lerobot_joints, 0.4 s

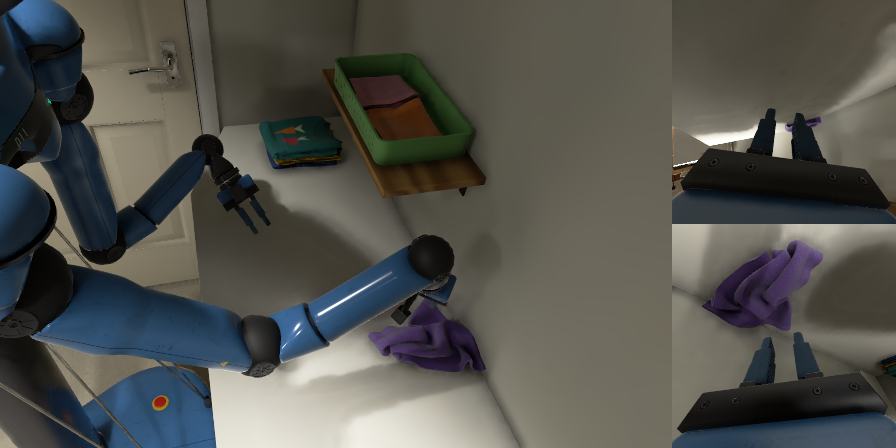R joints -3 42 79 17 -102 -38, 701 -114 952, 27 30 -91, -74 67 0, 29. L joints 34 -8 122 51 -104 -98, 423 243 863, 45 -61 -65, 89 27 36, 26. Torso joints 612. Base. Camera 304 -658 1759, 24 68 -70, 96 -27 7
{"right_j1.pos": -3.5, "right_j2.pos": 41.6, "right_j3.pos": 78.6, "right_j4.pos": 16.9, "right_j5.pos": -102.0, "right_j6.pos": -37.9, "right_grip.pos": 30, "left_j1.pos": 34.0, "left_j2.pos": -7.7, "left_j3.pos": 122.2, "left_j4.pos": 51.3, "left_j5.pos": -104.0, "left_j6.pos": -98.0, "left_grip.pos": 27, "t1.pos": 611.8, "forward.pos": 0.0, "left.pos": 0.0, "turn_left.pos": 0.0}

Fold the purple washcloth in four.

{"right_j1.pos": -5.2, "right_j2.pos": 41.3, "right_j3.pos": 74.7, "right_j4.pos": 15.3, "right_j5.pos": -96.8, "right_j6.pos": -36.1, "right_grip.pos": 31, "left_j1.pos": 34.0, "left_j2.pos": -7.7, "left_j3.pos": 122.1, "left_j4.pos": 51.3, "left_j5.pos": -104.0, "left_j6.pos": -98.1, "left_grip.pos": 27, "t1.pos": 611.8, "forward.pos": 0.0, "left.pos": -0.1, "turn_left.pos": 0.0}
